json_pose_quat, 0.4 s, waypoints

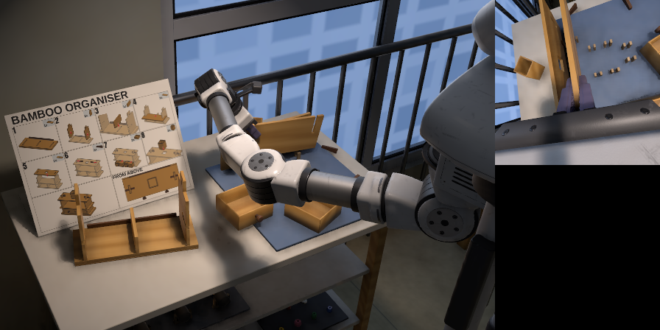R 872 -199 140, -15 -59 -80, -95 31 -6, 8. Base. Camera -92 927 1081, 54 -61 -58, -74 -68 3
{"arm": {"position": [0.872, -0.199, 0.140], "rotation": [0.242, 0.549, -0.772, 0.209], "gripper": 0.008}, "base": [0.000, 0.000, 0.000]}

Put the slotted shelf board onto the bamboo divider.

{"arm": {"position": [0.835, -0.246, 0.206], "rotation": [0.050, 0.523, -0.839, 0.145], "gripper": 0.000}}
